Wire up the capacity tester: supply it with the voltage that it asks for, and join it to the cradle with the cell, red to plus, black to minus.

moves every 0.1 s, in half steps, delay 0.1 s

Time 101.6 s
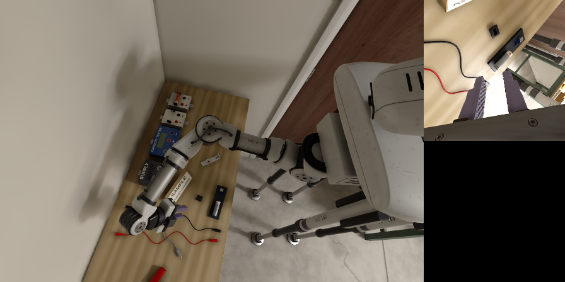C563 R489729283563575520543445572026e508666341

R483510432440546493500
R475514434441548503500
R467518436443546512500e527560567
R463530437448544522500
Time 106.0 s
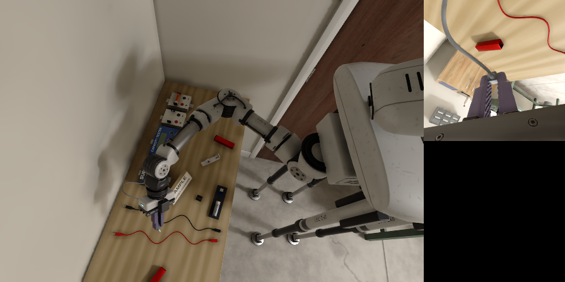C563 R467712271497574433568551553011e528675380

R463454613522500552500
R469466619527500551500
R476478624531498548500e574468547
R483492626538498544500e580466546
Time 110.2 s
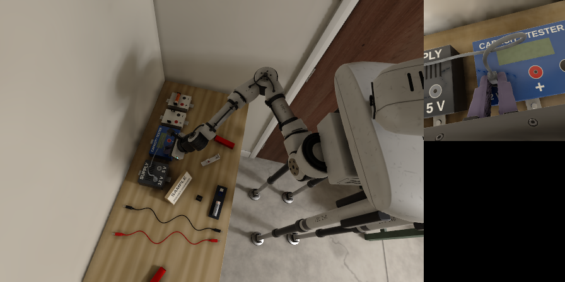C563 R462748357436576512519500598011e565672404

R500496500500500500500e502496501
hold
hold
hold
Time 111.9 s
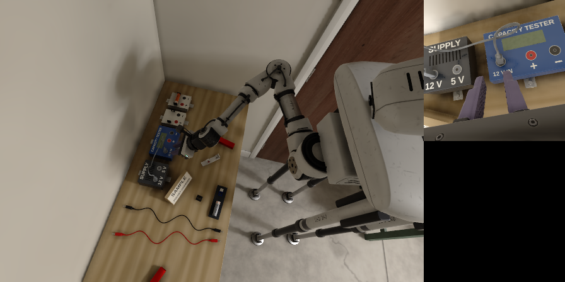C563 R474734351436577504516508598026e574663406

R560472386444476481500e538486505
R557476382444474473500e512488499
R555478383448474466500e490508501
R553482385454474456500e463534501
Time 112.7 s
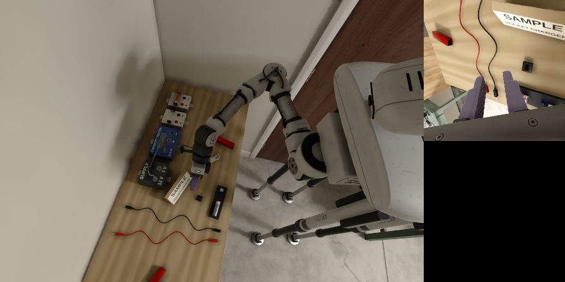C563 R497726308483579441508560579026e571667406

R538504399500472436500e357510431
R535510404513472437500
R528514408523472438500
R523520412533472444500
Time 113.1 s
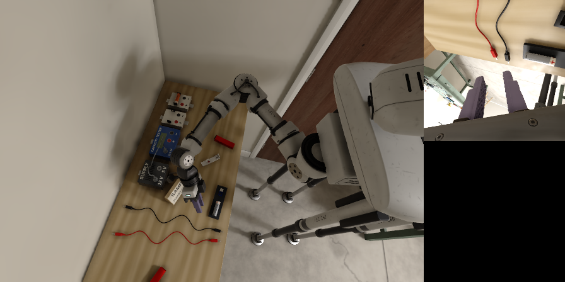C563 R506727285537575445519552583026e542670393

R515524414541470450500e370496347
R508532419547470459500e387498331
R503540423551470466500e406508316
R505556439544476477500e438522347
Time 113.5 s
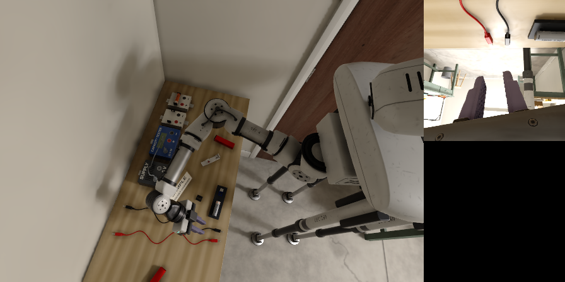C563 R509733268570568479513518598026e515671362

R511574462526486489500e468538407
R513572486512494497500e488538460
R512554497e496524484
R506532499e499516496
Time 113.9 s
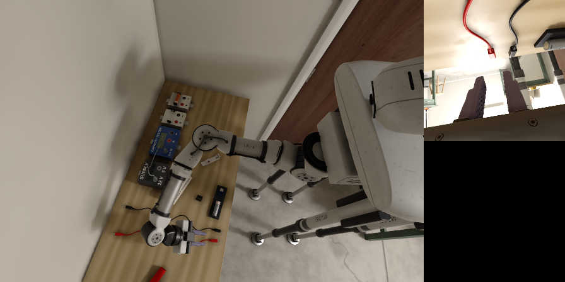C563 R511746261577564497504499600026e507677339

R502510500
hold
hold
hold
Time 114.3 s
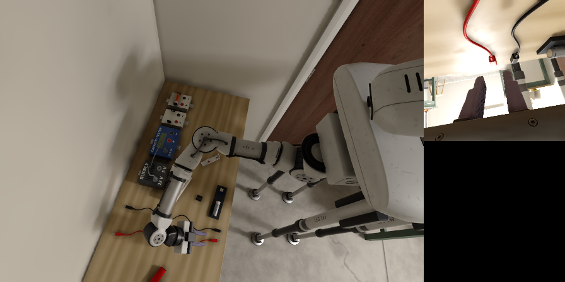C563 R512749261576565497504500600026e506679338

R504506499
R512514499498500500500
R526528497
R536538497
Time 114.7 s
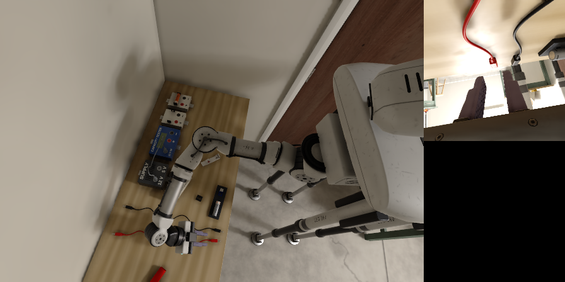C563 R513751261576565497504500600026e507680339

R541540498
R537534499
R527522499e500502502
R516514500e500496500
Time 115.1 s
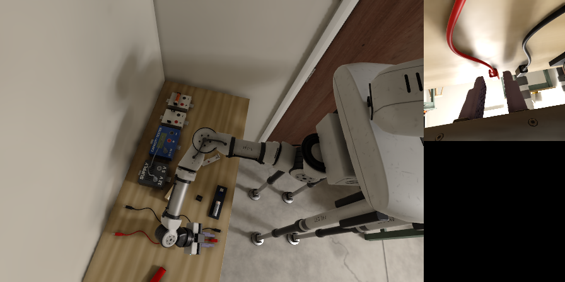C563 R521758261576565497504500600026e507684340

R508506500e500498500
Re500502500
R500502500
R500502500500500502474
hold
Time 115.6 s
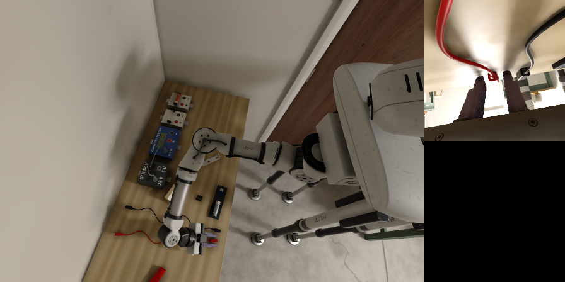C563 R523759261576565497504500600026e507684340

hold
hold
hold
hold
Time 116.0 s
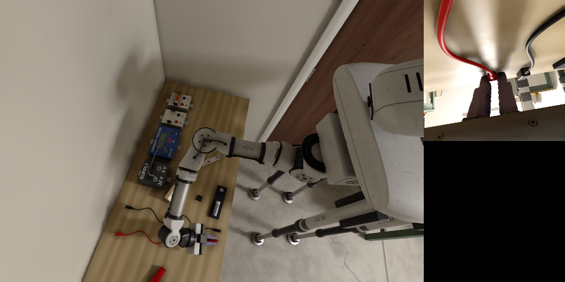C563 R523759261576565497504500600011e507683340

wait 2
R500486500
R500466500
R496430501498500500500
R495402505
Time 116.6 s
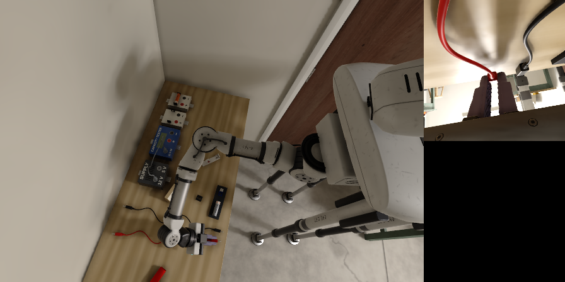C563 R523756261576565497504500600011e507682341

R492382508496502499500e509436527
R488374511494504500500e515428533
R485370514492506502500e521430540
R484370517490506502500e526436545
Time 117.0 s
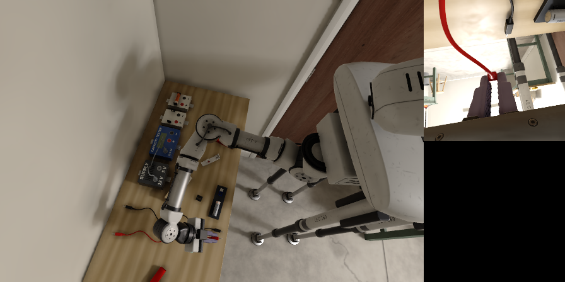C563 R521734262575566494505503600011e509669347

R481370515487508505500e526456547
R479372514483510506500e527476551
R477372514480512509500e529478550
R475372515480512509500e526490547
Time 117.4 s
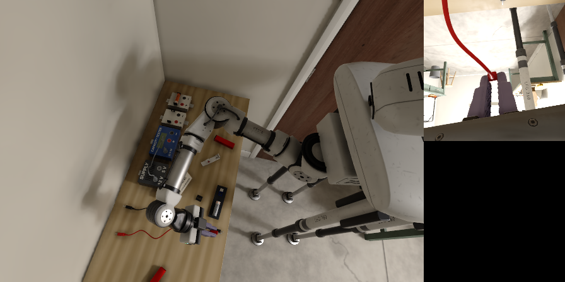C563 R517707265571568483511513599011e515660357

R472372513481514513500e524488537
R470374512479514514500e522482529
R468374512479514516500e516488521
R469374516482514517500
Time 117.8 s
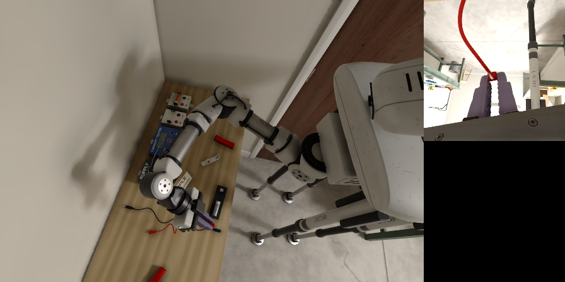C563 R512680268563570467518528594011e520656365

R469376524484512519500
R469378533484512519500e515476511
R473386548485514520500e519484518
R477396566487514520500e533478531
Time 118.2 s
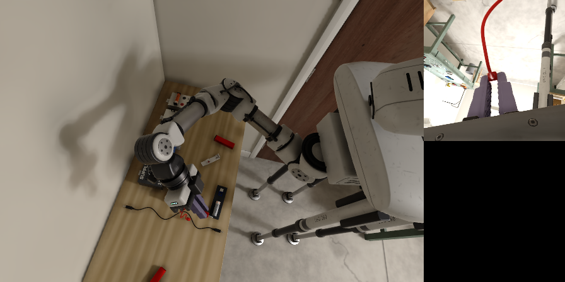C563 R506658272552573455521540589011e523651368

R488416590489514521500e550478551
R499438608489512523500e560490565
R506464620492512525500e569508575
R511480625494512524500e573518574
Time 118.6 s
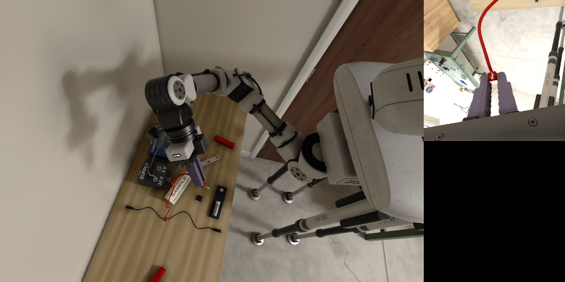C563 R502637290533575442523553581011e533647378

R516492626494512524500e585520575
R520498627496512524500e593528573
R522504627496512524500e591536566
R524508626496512524500e585546557
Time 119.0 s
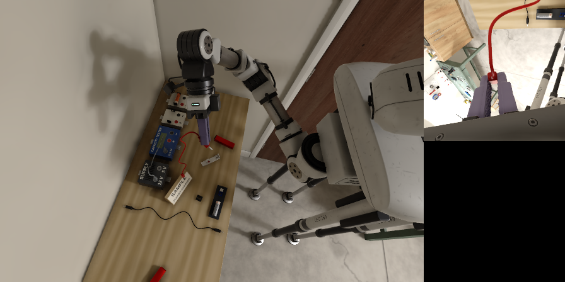C563 R505634316514576436520561577011e550652393

R524512626496514526500e583554549
R526512626496514526500e581556541
R526514626497514528500e581558535
R526514626497514528500e601540530
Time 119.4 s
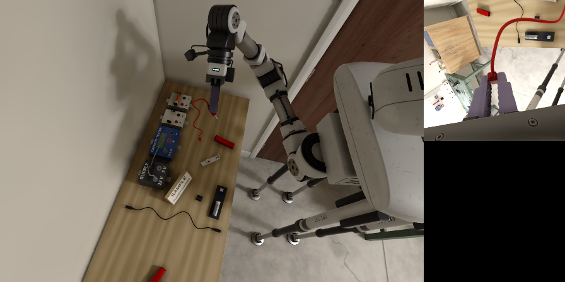C563 R510636343493574433515567572011e567663404

R528518625499516529500e601538524
R530518625502516531500e607532516
R530522625504516532500e601532509
R528528625506516532500e604526502
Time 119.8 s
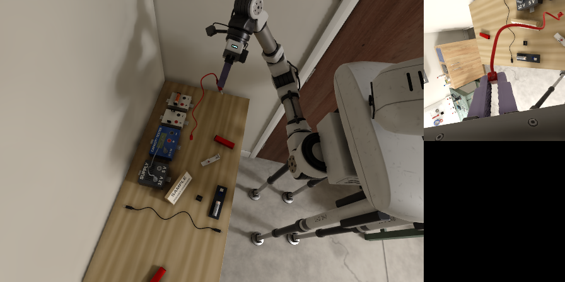C563 R515639369471569434508571570011e587671409

R530534625510518531500e588536498
R529542623515518527500e580540492
R528556617519520524500e567550489
R520570604524518521500e557554488
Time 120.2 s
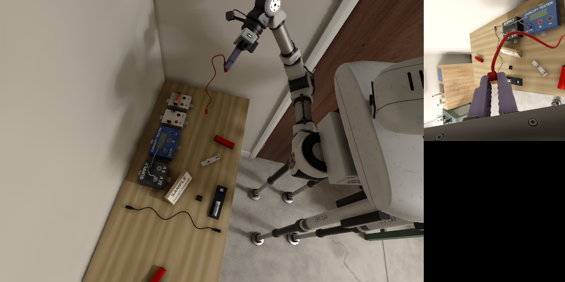C563 R521646395448564443502567574011e606679409

R500594574529518515500e544572485
R475612541532518511500e530584482
R451612502533518506500e518578481
R436608475532518502500e508566483
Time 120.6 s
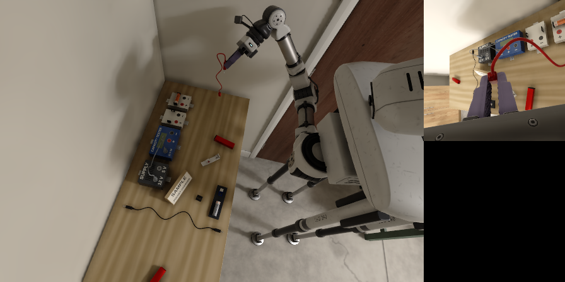C563 R521664411434565463505553585011e616693406

R428600459532518498500e497550488
R424592451532516498500e486536493
R421586448530516496500e475524498
R422584446527516493500e460514504
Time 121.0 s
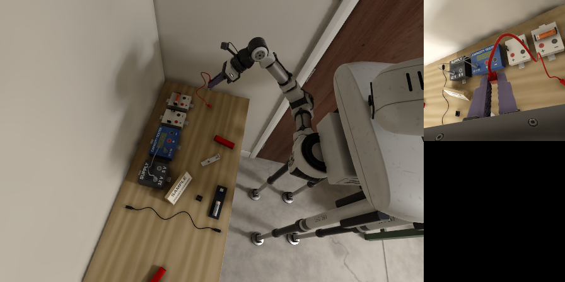C563 R509683405431571484514535593011e615704404

R422584444527514491500e449506509
R421584442525512492500e436500510
R421582442520510491500
R423580439516510492500
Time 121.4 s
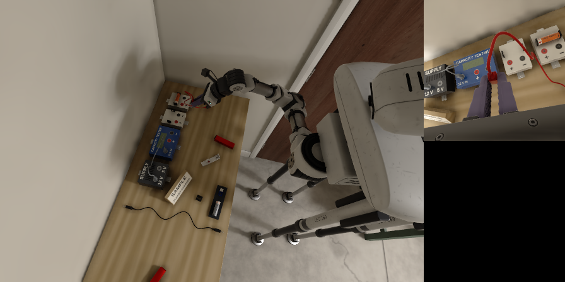C563 R491703392434575508526513596011e605706405

R423582439513508495500
R423584441510506498500
R431584447508504498500e428524485
R443582453e444526483
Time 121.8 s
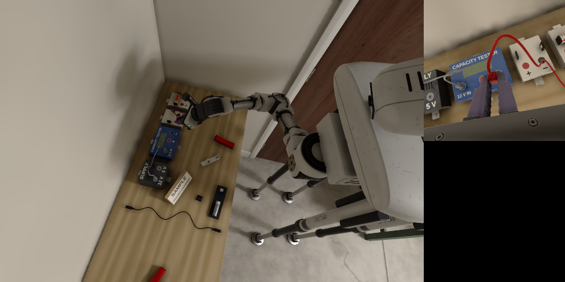C563 R475720379438576519532502595011e587709404

R461574469e469530483
R477564481500500502500e488532485
R492546492
R497530497
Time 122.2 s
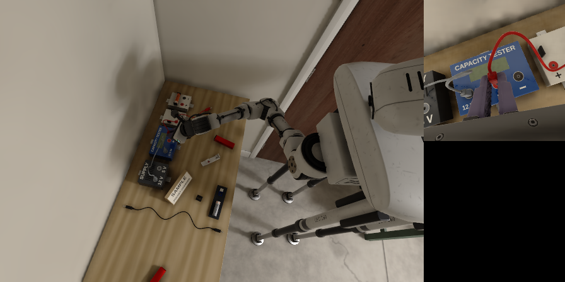C563 R466736372439576521533500595011e579714401

R500514502
hold
hold
hold
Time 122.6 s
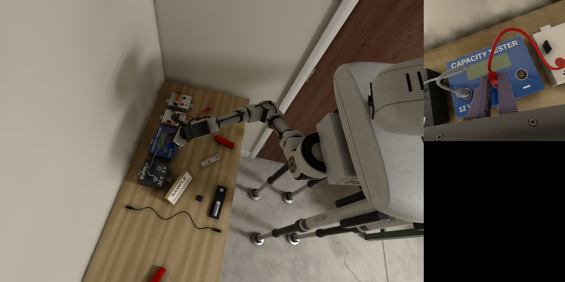C563 R465740372438576521533500595011e580717400

R500506500
R498512500
R498516500
R499518502
R500516500
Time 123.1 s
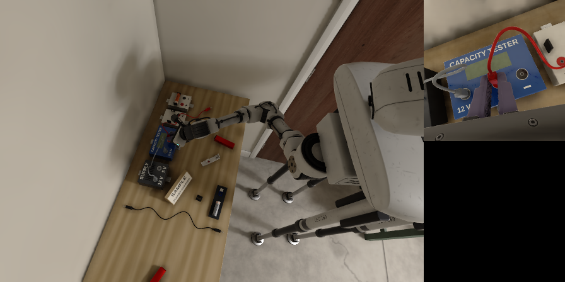C563 R465742372438576521533500595011e580718399

R500514500
R502510500
R500508500
R500506500
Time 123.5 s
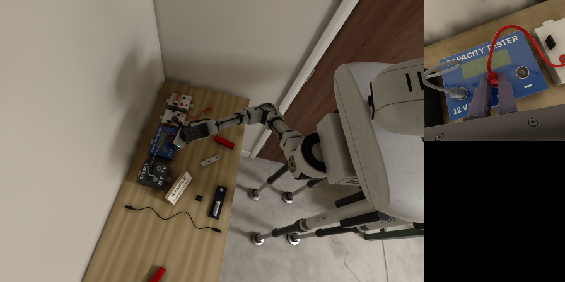C563 R465745372438576521533500594011e581719398

hold
hold
R500508500500500498500
R498514500
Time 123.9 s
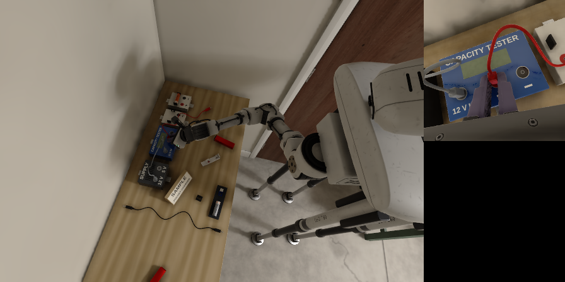C563 R465745372438576521533500595011e581720398

R498522500499500496500
R496526501499500496500
R496528501
R496528501499500496500e496500499
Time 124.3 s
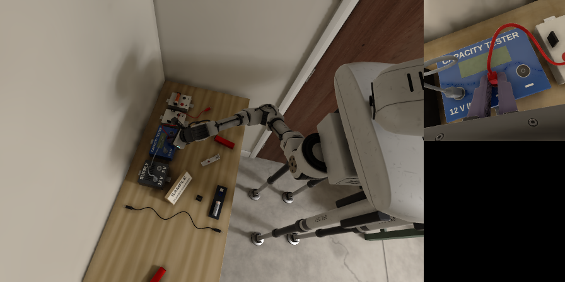C563 R465747372439576521533500595011e581721398

hold
hold
R496518501
R498510500499500496500
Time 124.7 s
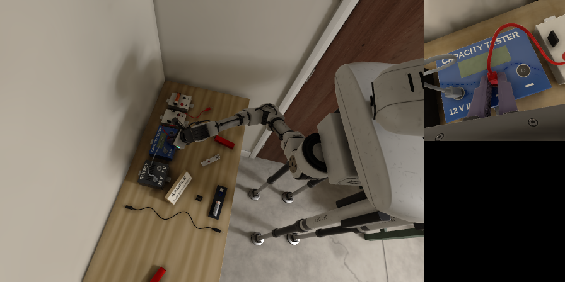C563 R465748372438576521533500595011e582720398

R500504500500500498500
R500498500
R500496500
hold
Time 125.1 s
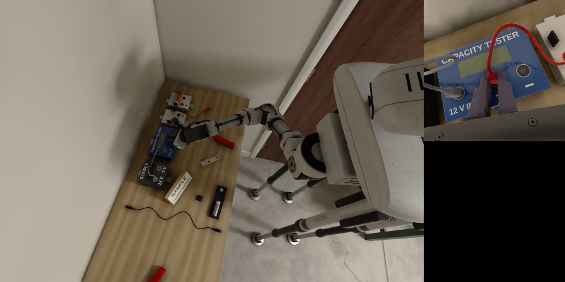C563 R465748372439576521533500595011e581720398

hold
R500496500500500502515
hold
hold
R502500500
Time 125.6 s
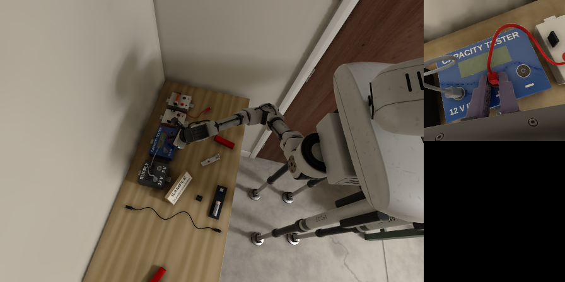C563 R465747372438576521533500595021e581720398

R506496499
R515484494
R531462490502500500500
R552440487503500497500e520472515
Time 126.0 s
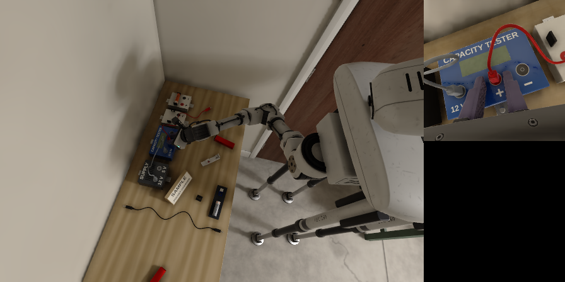C563 R466746372438576521533500595026e582720398

R568436499516498490500e521450526
R578452523533496477500e515426533
R578470546546492463500e502414532
R573480558550492454500e491406529
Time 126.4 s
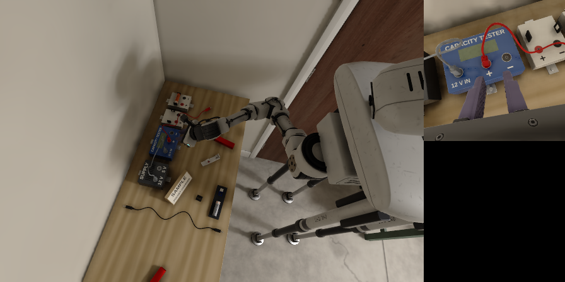C563 R479734372443577529531487594026e586711403

R565486562546490447500
R559490563543490442500e476390519
R553494563536488437500e468356512
R547496562526490433500e458332498
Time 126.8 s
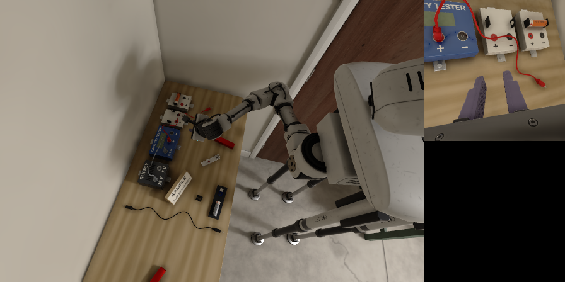C563 R493731384468579553512448585026e584691408

R541498562517492430500e448342482
R533498564509492430500e448378474
R525502564501492430500e448434476
R518506563492492430500
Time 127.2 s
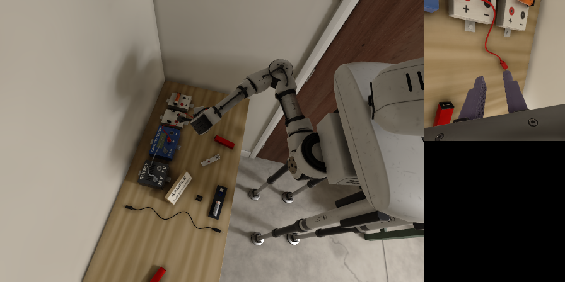C563 R501731397502577563478438576026e574660406

R511510561484494430500e443486479
R503512561476496432500e431492474
R495516561470496438500e430508475
R489526561465498443500e427522471
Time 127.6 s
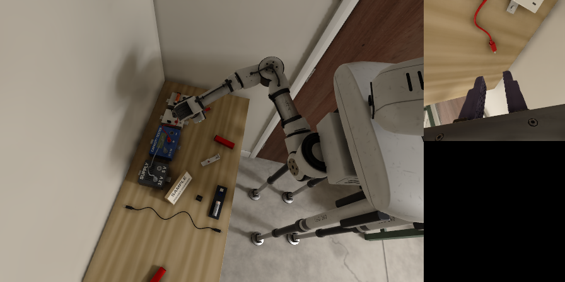C563 R504732410537573557449465579026e563656401

R492544551468498456500e434536476
R498562533481498476500e460546488
R507566519492498492500e484546500
R509550510
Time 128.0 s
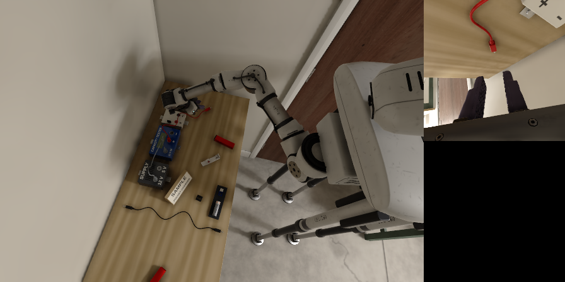C563 R502739420559568543442498582026e550663397

R505528505500500500500
R502512500
hold
hold
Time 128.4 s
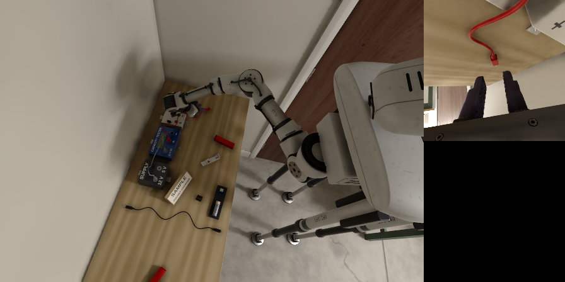C563 R503748422560568542442500582026e549668397

hold
R503506505
R509516510
R519530518500502502500
R527540524500504502500
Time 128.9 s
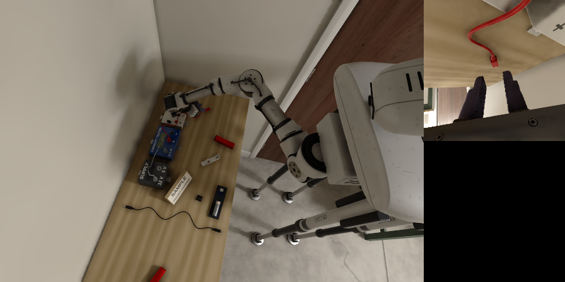C563 R504750422560568542442500582026e550669397

R533542525
R530538521
R522526515
R515516511
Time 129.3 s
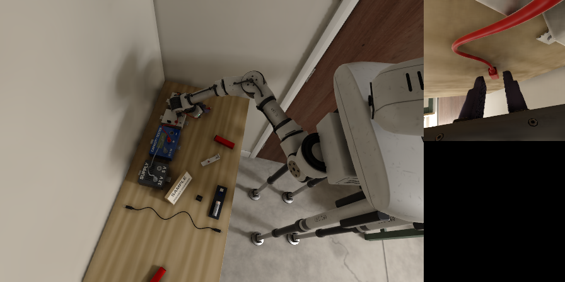C563 R509757427560568541444500583026e554673400

hold
hold
R502504501500500500474
hold
hold
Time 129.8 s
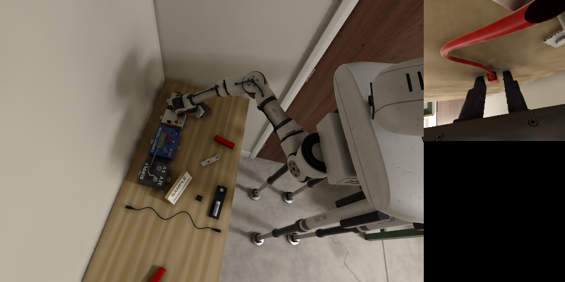C563 R512759428560568541444500583026e555674400

hold
hold
hold
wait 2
R500488502e498484499
